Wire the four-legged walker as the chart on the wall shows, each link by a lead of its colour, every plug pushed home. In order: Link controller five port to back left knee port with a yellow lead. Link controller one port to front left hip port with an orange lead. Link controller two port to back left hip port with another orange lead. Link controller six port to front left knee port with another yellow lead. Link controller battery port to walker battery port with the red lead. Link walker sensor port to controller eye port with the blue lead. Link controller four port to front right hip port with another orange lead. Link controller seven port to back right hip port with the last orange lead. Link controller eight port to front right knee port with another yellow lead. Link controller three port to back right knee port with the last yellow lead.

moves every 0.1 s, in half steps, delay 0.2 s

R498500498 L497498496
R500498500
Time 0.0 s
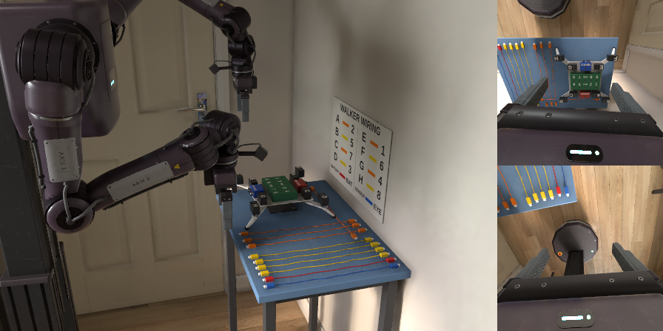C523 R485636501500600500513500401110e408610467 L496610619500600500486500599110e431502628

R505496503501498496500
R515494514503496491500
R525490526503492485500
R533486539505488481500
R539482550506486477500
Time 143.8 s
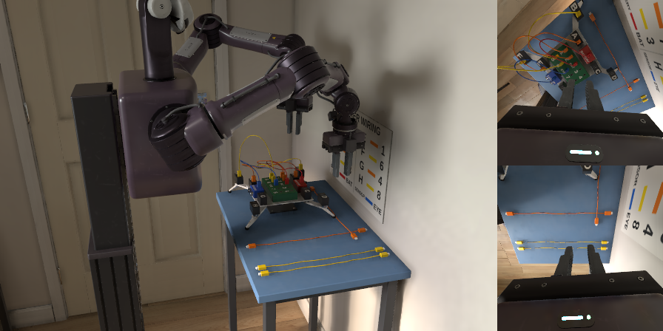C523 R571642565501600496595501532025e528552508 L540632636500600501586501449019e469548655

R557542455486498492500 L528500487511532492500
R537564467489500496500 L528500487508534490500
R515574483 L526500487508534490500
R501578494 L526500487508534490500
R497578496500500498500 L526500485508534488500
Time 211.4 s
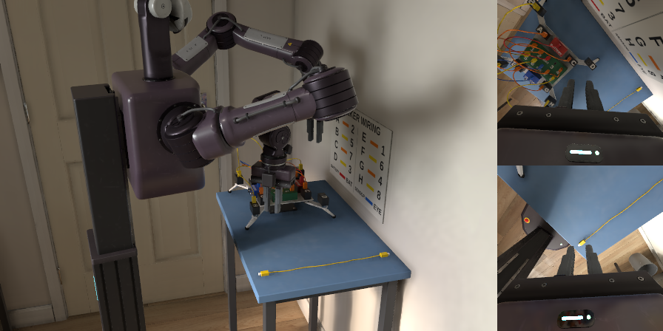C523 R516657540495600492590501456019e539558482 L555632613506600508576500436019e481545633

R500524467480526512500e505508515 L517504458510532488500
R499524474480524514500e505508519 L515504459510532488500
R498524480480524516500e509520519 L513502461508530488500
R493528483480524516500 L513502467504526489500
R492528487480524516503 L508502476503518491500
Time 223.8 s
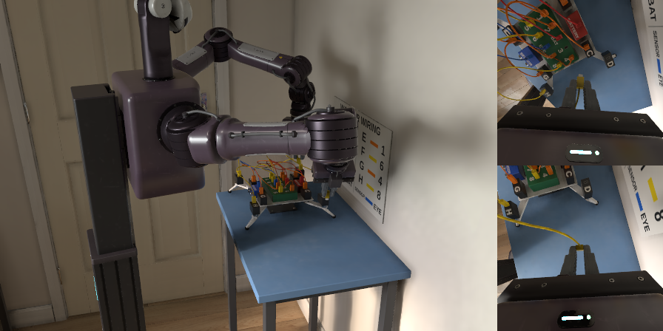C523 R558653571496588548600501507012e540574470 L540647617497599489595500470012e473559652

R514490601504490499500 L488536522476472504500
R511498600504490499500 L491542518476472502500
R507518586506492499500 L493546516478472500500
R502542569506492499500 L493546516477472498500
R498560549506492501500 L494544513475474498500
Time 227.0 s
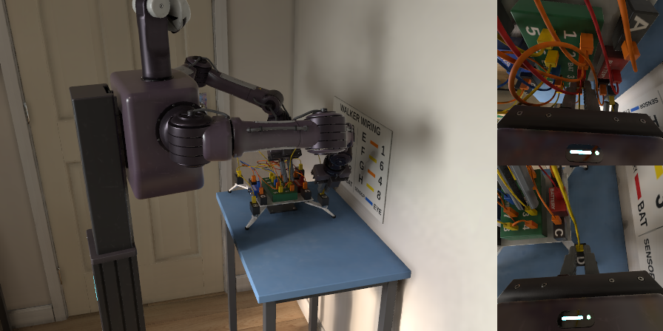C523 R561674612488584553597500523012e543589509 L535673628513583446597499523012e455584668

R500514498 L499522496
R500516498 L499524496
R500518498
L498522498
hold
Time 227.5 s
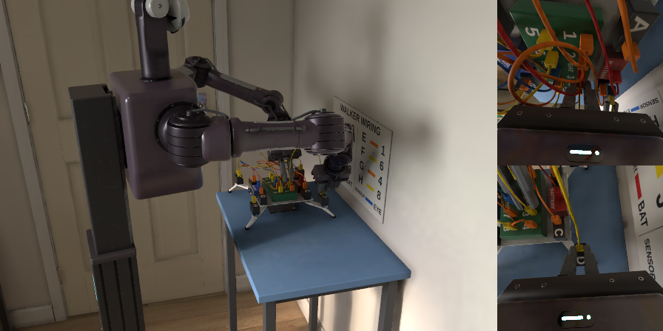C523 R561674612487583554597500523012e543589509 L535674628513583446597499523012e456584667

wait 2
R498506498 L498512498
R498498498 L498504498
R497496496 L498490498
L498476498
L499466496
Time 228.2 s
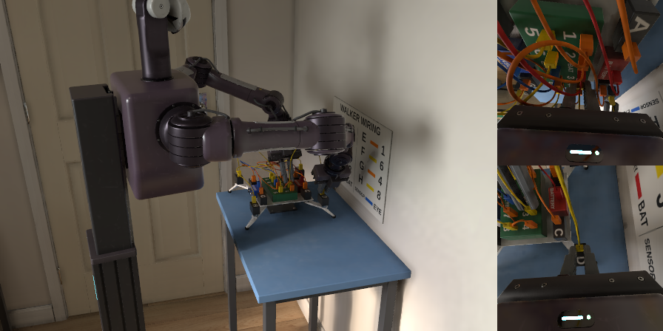C523 R561674612487584553597501523012e543588509 L535674628512583446597500522012e455584668

L498468498
L495486497
hold
hold
hold
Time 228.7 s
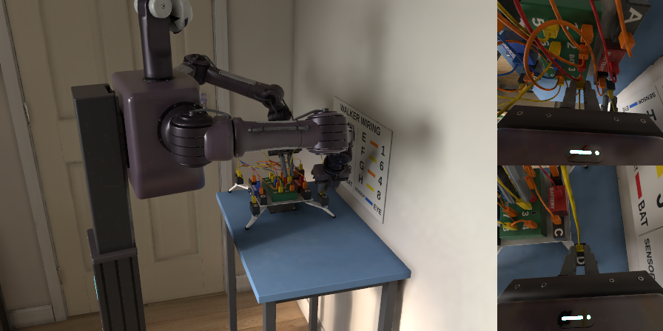C523 R561674612488584553597500523012e543588508 L535669628513584447597500523012e454582668

hold
hold
hold
L497498496
hold
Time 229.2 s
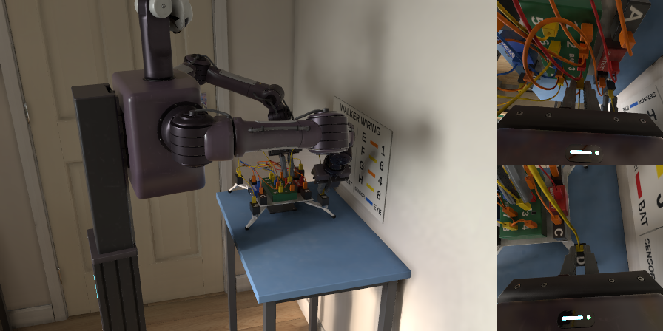C523 R561674612488584553597500523012e543588508 L535669628512584447597500523012e454582668

hold
hold
L497502496
R498498498 L498506498
L498508498
L500510498
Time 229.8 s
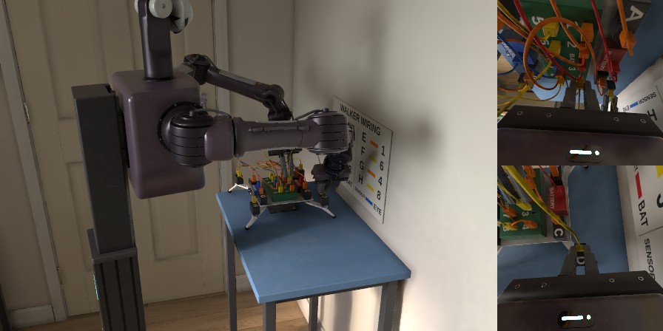C523 R561674612488584553597500523012e543588509 L535669628512584447597500523012e454582668

L500512498
L498510498
L498510498
L498512498
L498512498502502500500
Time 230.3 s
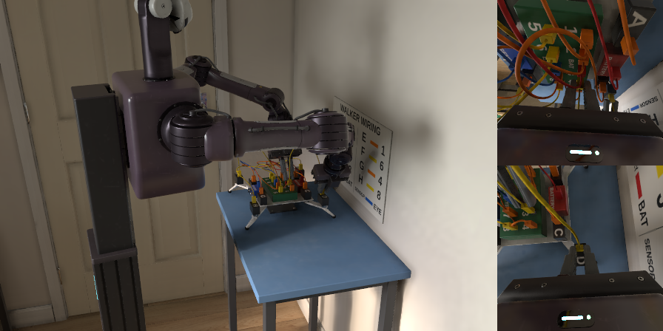C523 R561674612487584552597500523012e543588509 L535672628512584447597500523012e455584668

L498516498
L498516498
L498512498
L498512498
hold
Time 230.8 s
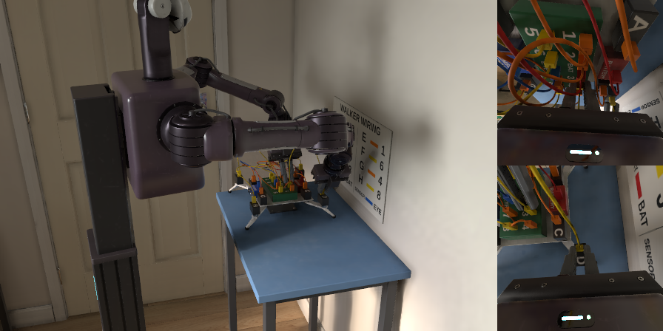C523 R561674612488584553597500523012e543588509 L535674628512583446598499522012e455584668

hold
hold
L497504496
L497498496
L497496496
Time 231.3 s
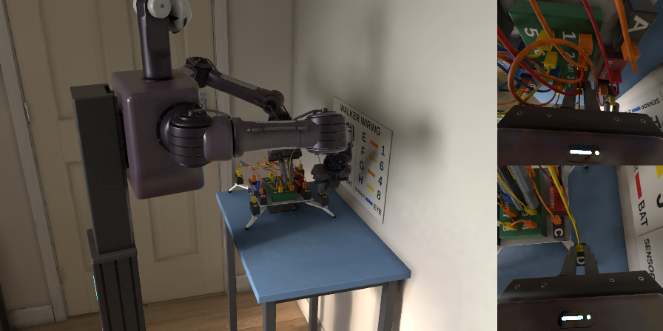C523 R561674612488584553597500523012e543588509 L535674628512584446598499522012e455584668

hold
hold
R497498496500500500514 L497496496500500500515
R497498496500500500507 L497496496500500500507
hold
hold
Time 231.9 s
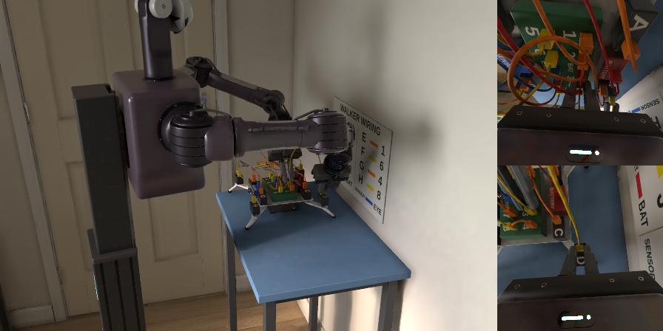C523 R561674612487584552597500523016e543588509 L535674628512584447598500522014e455584668

R501494492 L498492502
R503482485 L498480511
R506464477 L494462521
R508446464e507466468 L491440532
R508432454e505458459 L502428532506508501500
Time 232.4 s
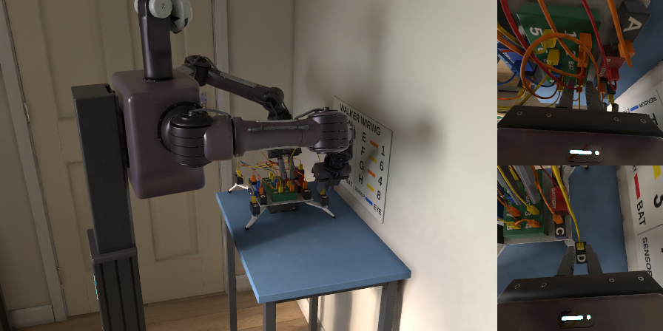C523 R562670610487584552597500523019e544586505 L534669631512584447598500522019e453582668

R509422448498500500500e501452459 L522428521517518503500
R511418445494500499500e498450464 L538432508525524504500
R512420441489500498500e494450468 L543436505527528503500
R502438433487500498504e492454467 L544438506527528503500
R490466419489502498500 L542436507527526501500
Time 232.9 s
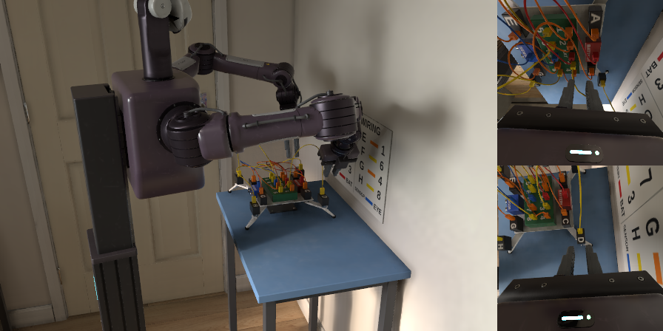C523 R564649596489587549597500523019e543572492 L541650637503592460600499505019e464569662

R480492408491502497508 L537436504526526499500e566444427
R477512405492502499500 L536440498526526497500e558450427
R475524405494502501504 L532448488526528495503
R473526407494504499500 L528462475524528496500
R473526407494504499504 L519476458522528496507
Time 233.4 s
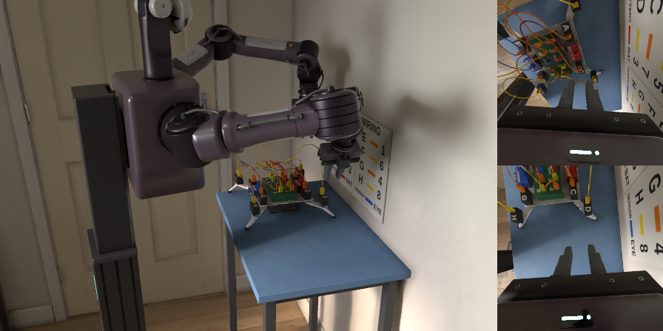C523 R560648571491590542598500520031e540568473 L552634637497599484598499479019e478554644

R474524409494502499500 L508488440519530495500
R472526410494502499504 L501498427517532493504
R472526410494504499500e467510437 L500502419515532491500
R474524409494504499504 L500504417515532491505
R474524409494502499500 L498504417513532492500
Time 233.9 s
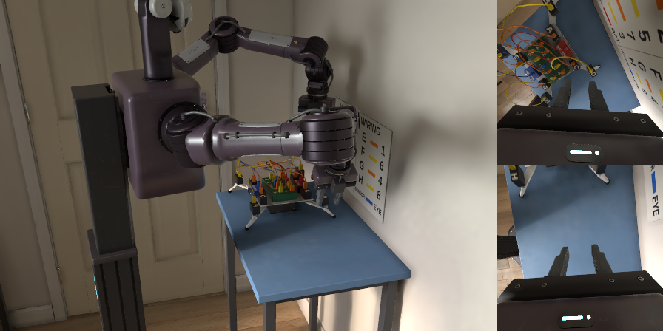C523 R553656546493593537599500517039e531572452 L555631620501600502587500451029e482548635

R476524421494502501500 L498506417512532490504
R481518440496502501500 L500506417512532488500e512486463
R486510464496502499500 L498506419512532488504
R493502485 L498504419510532488500
R498498498500500500503 L498504429508530488503
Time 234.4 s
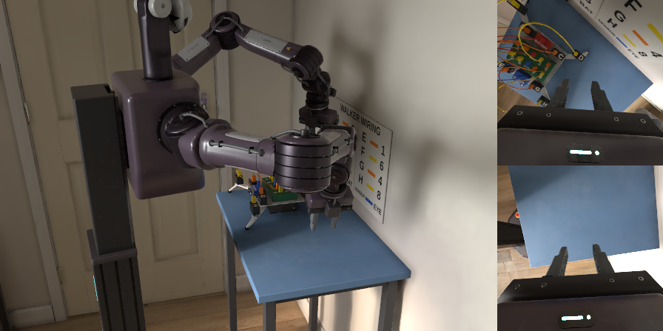C523 R547661527495594534599500514043e520577438 L556633597514598513568500427042e485544626

R499498504 L497504448506522491500
L498500466503514493500
L498498486
hold
L496500503500500500500
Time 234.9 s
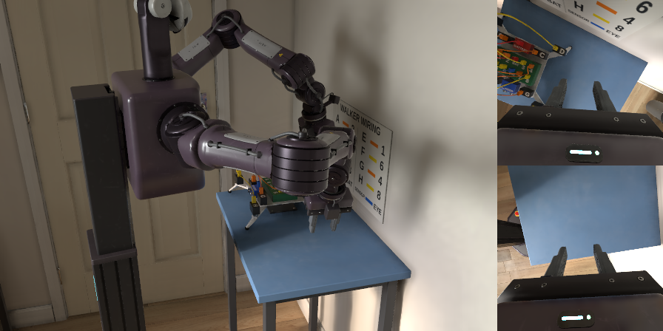C523 R547661527495594534599500514046e520577438 L556633583523596515554500416045e486543621

hold
hold
hold
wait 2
R496498503 L497498505
L497498507
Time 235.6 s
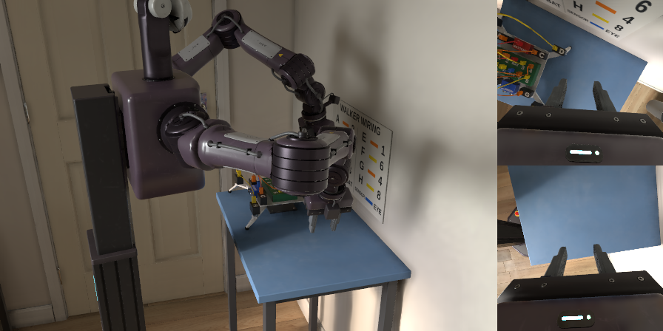C523 R547661527495594534599500514046e520577438 L556634584523596515554500416045e486543621

L497498505
hold
L496498501
hold
hold
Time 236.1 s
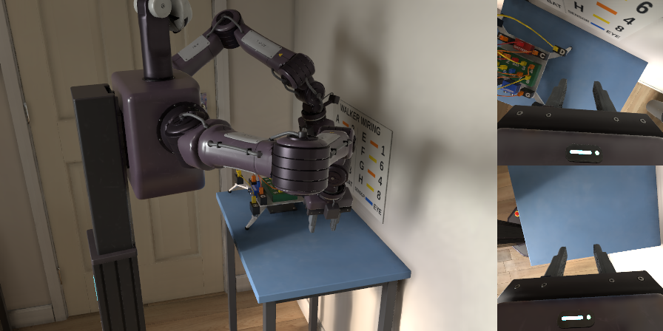C523 R547661527495594534599500514046e520577438 L555634584523596515554500416045e486543621

hold
hold
hold
hold
hold
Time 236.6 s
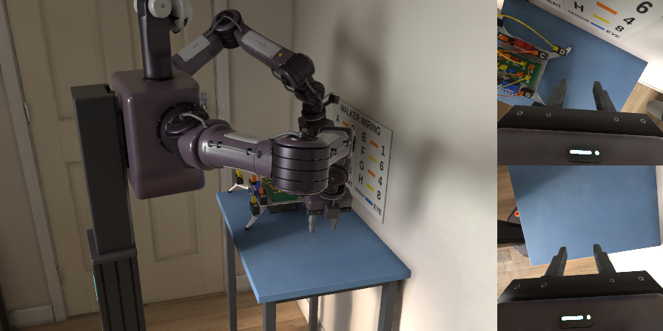C523 R547661527495594534599500514046e520577438 L555634584523596515554500416045e486543621

done
